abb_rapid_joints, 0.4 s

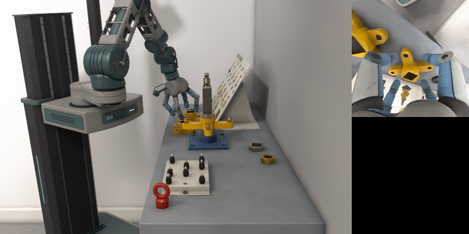R joints 16 -114 32 116 9 15 -18, 213 378 54, 12 29 -95, -40 89 22, 85, tips 0 -52 157, 52 0 157, 0 52 157, -53 0 157. Torso joints 573. Base. Camera 1111 -841 482, -59 76 -29, 80 60 -4
MoveAbsJ [15.8,-114.0,32.4,116.3,9.5,15.4,-18.1], vmax, fine, tool0;
g_MoveTo 85.5;
Set_thumb [0.0,-52.3,157.3];
Set_index [51.8,0.0,157.2];
Set_middle [0.0,52.2,157.3];
Set_ring [-52.6,0.0,157.2];
Set_torso [573.4];
Set_base [0.0,0.0,0.0];

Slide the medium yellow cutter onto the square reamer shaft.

MoveAbsJ [17.7,-115.5,36.4,114.5,9.3,13.0,-18.1], vmax, fine, tool0;
g_MoveTo 75.3;
Set_thumb [0.0,-47.3,157.3];
Set_index [46.8,0.0,157.2];
Set_middle [0.0,47.2,157.3];
Set_ring [-47.6,0.0,157.2];
